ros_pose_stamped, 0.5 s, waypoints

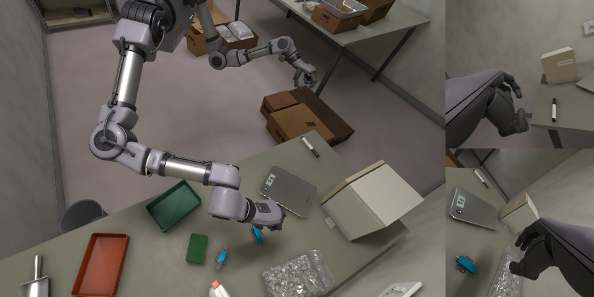R 518 -569 201, 35 -18 -92, 81 55 20, 33, tips 15 23 124, 23 71 125, 5 71 126, -11 40 66, -27 38 60. L 622 101 220, 27 -41 -87, -87 27 -40, 11, tips 16 -28 109, 22 -65 110, 5 -43 75, -11 -40 66, -27 -38 60. Base. Camera 379 -795 871, -7 57 -82, 97 22 7
right_pose: {position: {x: 0.5179, y: -0.5695, z: 0.2011}, orientation: {x: 0.474, y: 0.858, z: 0.005, w: 0.198}}
right_gripper: {position: 0.0328}
right_thumb: {thumb_x: 0.0154, thumb_y: 0.0229, thumb_z: 0.1238}
right_index: {index_x: 0.0226, index_y: 0.0707, index_z: 0.1251}
right_middle: {middle_x: 0.0050, middle_y: 0.0707, middle_z: 0.1256}
right_ring: {ring_x: -0.0113, ring_y: 0.0402, ring_z: 0.0663}
right_little: {little_x: -0.0270, little_y: 0.0375, little_z: 0.0595}
left_pose: {position: {x: 0.6223, y: 0.1012, z: 0.2197}, orientation: {x: 0.546, y: -0.798, z: 0.255, w: 0.006}}
left_gripper: {position: 0.0112}
left_thumb: {thumb_x: 0.0155, thumb_y: -0.0278, thumb_z: 0.1087}
left_index: {index_x: 0.0225, index_y: -0.0645, index_z: 0.1098}
left_middle: {middle_x: 0.0050, middle_y: -0.0434, middle_z: 0.0747}
left_ring: {ring_x: -0.0113, ring_y: -0.0402, ring_z: 0.0656}
left_little: {little_x: -0.0270, little_y: -0.0375, little_z: 0.0599}
base: {forward: 0.0000, left: 0.0000, turn_left: 0.000}

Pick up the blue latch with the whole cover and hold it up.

right_pose: {position: {x: 0.5181, y: -0.5691, z: 0.1899}, orientation: {x: 0.474, y: 0.858, z: 0.006, w: 0.198}}
right_gripper: {position: 0.0327}
right_thumb: {thumb_x: 0.0148, thumb_y: 0.0224, thumb_z: 0.1242}
right_index: {index_x: 0.0225, index_y: 0.0702, index_z: 0.1253}
right_middle: {middle_x: 0.0050, middle_y: 0.0708, middle_z: 0.1256}
right_ring: {ring_x: -0.0113, ring_y: 0.0397, ring_z: 0.0662}
right_little: {little_x: -0.0269, little_y: 0.0375, little_z: 0.0588}
left_pose: {position: {x: 0.6225, y: 0.1017, z: 0.2089}, orientation: {x: 0.546, y: -0.798, z: 0.255, w: 0.006}}
left_thumb: {thumb_x: 0.0156, thumb_y: -0.0278, thumb_z: 0.1088}
left_index: {index_x: 0.0224, index_y: -0.0645, index_z: 0.1098}
left_middle: {middle_x: 0.0050, middle_y: -0.0427, middle_z: 0.0741}
left_ring: {ring_x: -0.0113, ring_y: -0.0402, ring_z: 0.0660}
left_little: {little_x: -0.0270, little_y: -0.0375, little_z: 0.0600}
